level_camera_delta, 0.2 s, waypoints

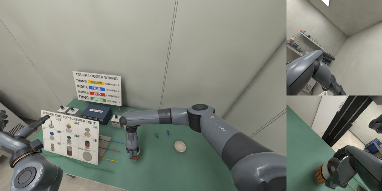R -54 674 276, 0 100 1, -4 1 -100, 63, tips 17 6 124, 27 86 125, 6 86 125, -13 40 66. L -433 309 240, -25 3 97, 90 38 22, 96, tips 17 13 122, 29 -106 123, 6 -107 125, -18 -107 121. Base. Camera 778, 0 65 76, 100 0 0

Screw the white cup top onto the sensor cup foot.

R500500500500500500483t500507500i500496500m500496500r500500500 L500500500 B500500500
